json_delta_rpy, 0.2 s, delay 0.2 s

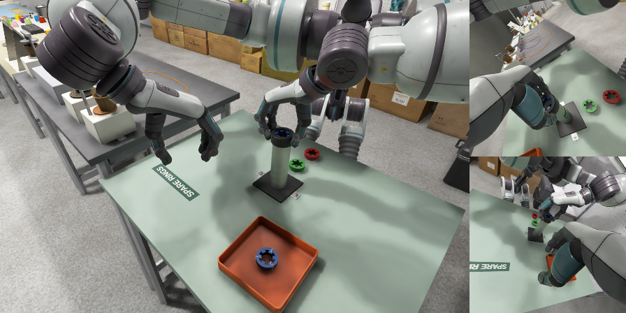R 677 -260 216, 0 0 -100, -64 76 0, 56, tips 22 19 153, 30 96 155, 6 96 155. L 479 -103 171, 0 -1 -100, 36 93 -1, 48, tips 22 -24 153, 31 -93 155, 6 -92 154. Camera 1043 6 544, -73 -31 -61, -38 93 -3

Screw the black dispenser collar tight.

{"right": {"position": {"x": 0.0, "y": 0.1, "z": 0.0}, "grip": 0.48}, "left": {"position": {"x": 0.4, "y": 0.6, "z": -0.2}, "rotation": {"roll": 0.2, "pitch": 0.1, "yaw": -11.4}, "grip": 0.28, "thumb": {"thumb_x": -0.1, "thumb_y": 1.7, "thumb_z": 1.0}}}
